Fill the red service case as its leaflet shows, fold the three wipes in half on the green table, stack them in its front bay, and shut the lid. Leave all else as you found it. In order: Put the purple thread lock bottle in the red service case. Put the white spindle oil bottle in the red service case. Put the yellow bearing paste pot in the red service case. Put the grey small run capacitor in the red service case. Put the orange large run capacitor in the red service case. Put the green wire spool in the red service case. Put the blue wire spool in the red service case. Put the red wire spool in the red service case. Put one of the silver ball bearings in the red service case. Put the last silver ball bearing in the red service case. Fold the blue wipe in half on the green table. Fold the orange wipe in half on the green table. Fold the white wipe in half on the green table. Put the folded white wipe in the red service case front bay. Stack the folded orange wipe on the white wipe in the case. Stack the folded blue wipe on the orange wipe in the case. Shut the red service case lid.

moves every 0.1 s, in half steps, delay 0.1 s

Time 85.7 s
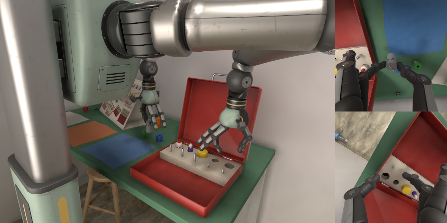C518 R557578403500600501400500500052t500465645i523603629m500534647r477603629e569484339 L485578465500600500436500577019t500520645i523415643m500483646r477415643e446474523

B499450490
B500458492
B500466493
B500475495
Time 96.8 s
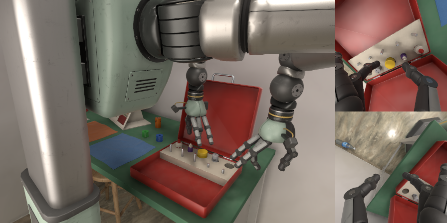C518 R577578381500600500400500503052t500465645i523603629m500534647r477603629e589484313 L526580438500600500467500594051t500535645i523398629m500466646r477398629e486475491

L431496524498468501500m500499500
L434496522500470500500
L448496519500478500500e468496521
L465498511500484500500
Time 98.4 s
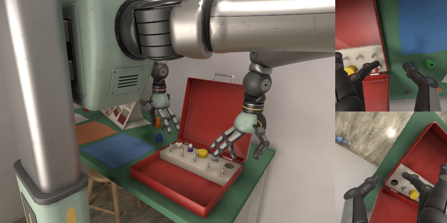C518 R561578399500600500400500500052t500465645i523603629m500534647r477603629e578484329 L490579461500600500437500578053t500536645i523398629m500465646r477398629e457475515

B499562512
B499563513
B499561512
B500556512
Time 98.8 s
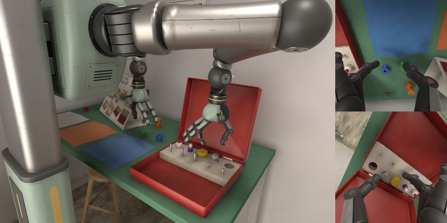C518 R540578422500600500400500497052t500465645i523603629m500534647r477603629e559484352 L467579481500600500434500575053t500536645i523398629m500465646r477398629e433475533

B500549510
B500540508
B499530506
B499518504
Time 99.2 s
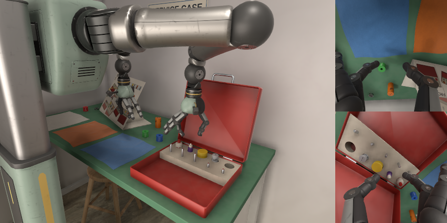C518 R523577440500600500400500494052t500465645i523603629m500534647r477603629e542484373 L448579497501600500432500573053t500536645i523398629m500465646r477398629e409475550

hold
hold
hold
hold
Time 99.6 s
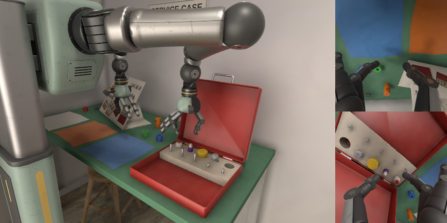C518 R522578440500600500400500494052t500465645i523603629m500534647r477603629e540484374 L447579498500600500432500573053t500536645i523398629m500465646r477398629e407475551

hold
hold
hold
hold
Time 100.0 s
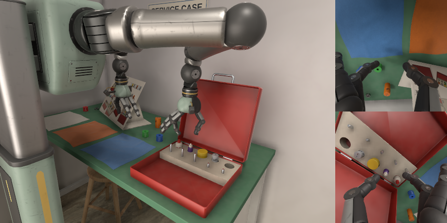C518 R522578441500600500400500493052t500465645i523603629m500534647r477603629e541484374 L447579498500600500432500573053t500536645i523398629m500465646r477398629e407475551

hold
Rt500498500m500502500 L483500510500498500500t500501500m500499500
L461500526
L439500544500496500500
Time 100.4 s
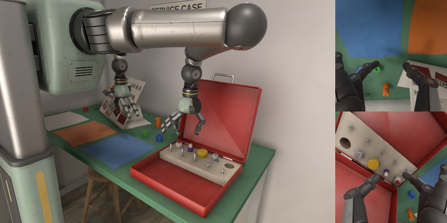C518 R522578440500600500400500494054t500464645i523603629m500535647r477603629e541484374 L443579500500600500431500572054t500537645i523398629m500465646r477398629e403475553

L425500556500492500500
L418500562500492500500e392496534
R496498502 L417500560500494500500e388496525
R489498509 L417502560500492500500e380500517
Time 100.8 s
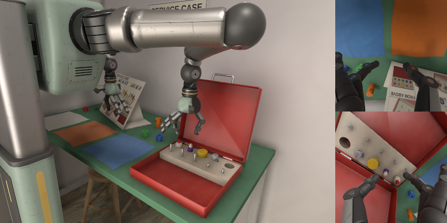C518 R522578441500600500400500493055t500463645i523603629m500535647r477603629e541484374 L426579514500600500427500569054t500537645i523398629m500465646r477398629e380475560

R477498522500498500500 L417502560500492500500
R458498539 L417502560500492500500
R445498554500496500500 L418502562501492502500
R439498559e515478601 L419502563501494502500
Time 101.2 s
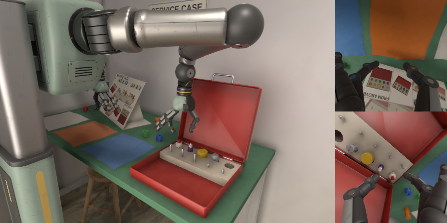C518 R515578447500600500400500492055t500463645i523603629m500535647r477603629e543484382 L411580525500600500424500565054t500537645i523398629m500465646r477398629e358476561

R439498559500496500500e505470612 L422502564500494500500
R440498561500496500500e499476613 L425506567500494500500
R439500559500496500500e494488606 L428508568501494502500
R442500562500496500500 L432508573503494501500
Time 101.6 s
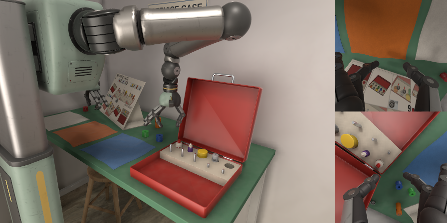C518 R500577462500600500401500489055t500463645i523603629m500535647r477603629e544478411 L392581543500600500420501561054t500537645i523398629m500465646r477398629e325481551

R450500563500494500500 L434510572
R464500569501490502500 L432510573501496502500
R478502576503484501500 L433508575501494502500
R490504579502480499500 L435508574501494502500
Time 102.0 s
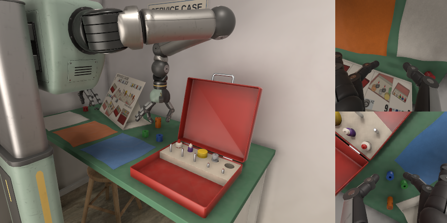C518 R493578476500600499401500483055t500463645i523603629m500535647r477603629e541478427 L379583557500600499419500558054t500537645i523398629m500465646r477398629e313485544

R496506579500480500500 L433508570501496502500
R500506581501480502500e472498559 L436510571502496499500
R500504581503480501500 L439510569502496499500
R501504579502480499500 L451510566501496502500
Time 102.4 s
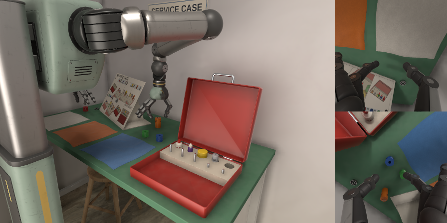C518 R492579494500600499405499468055t500463645i523603629m500535647r477603629e535478441 L364586574501600499417501555054t500537645i523398629m500465646r477398629e306488538

R500506577502482499500 L466512564
R499508571502490499500 L477514561
R500510564 L481514559
R499512560 L485514558
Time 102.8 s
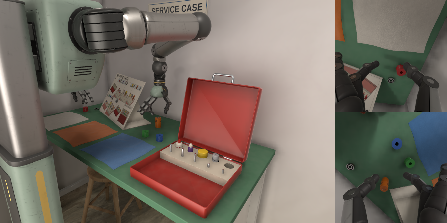C518 R491581513500600500409500458055t500463645i523603629m500535647r477603629e525480456 L356590590500600499416500554054t500537645i523398629m500465646r477398629e310488542

R501512559 L485514553
R500510557 L487510543
R500510553 L492506530
R500508539 L497500512
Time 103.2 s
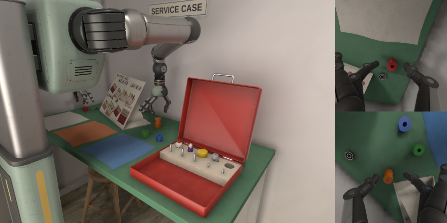C518 R491584525500600500409500458055t500463645i523603629m500535647r477603629e519482462 L354592600500600499416500554054t500537645i523398629m500465646r477398629e315487545

R501504526 L498498501
R499500512
hold
hold
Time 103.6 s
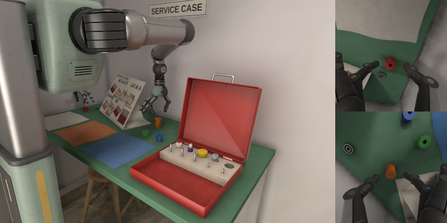C518 R491585531500600500409500458055t500463645i523603629m500535647r477603629e515484467 L353593601500600500416500554054t500537645i523398629m500465646r477398629e316487546

R501498497
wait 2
R502498495 L502496495
L504496494
R502498495
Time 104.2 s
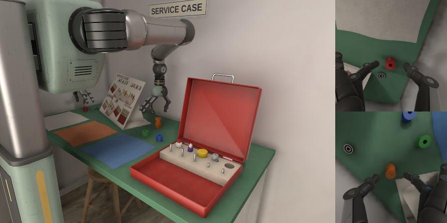C518 R491585530500600500409500458055t500463645i523603629m500535647r477603629e515484467 L354593601500600500416500554054t500537645i523398629m500465646r477398629e316487546

hold
hold
hold
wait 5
R497506503 L503502503
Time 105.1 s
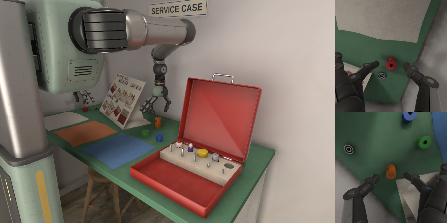C518 R491585530500600500409500458055t500463645i523603629m500535647r477603629e515484467 L354593601500600500416500554054t500537645i523398629m500465646r477398629e316487546

R496512511 L508510512
R493522519 L510520522
R493530523500498500500 L514526526
R493536519 L513530523
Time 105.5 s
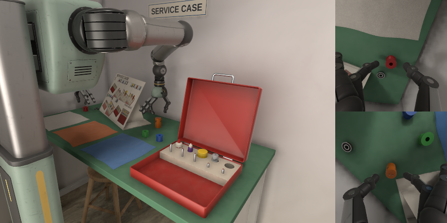C518 R490589534500600500409500458055t500463645i523603629m500535647r477603629e511487470 L356596605500600500416500554054t500537645i523398629m500465646r477398629e322488550

R495534509 L508532512
R496530502 L503530503
R497528499 L502526499502498499500
R501522497 L501520497
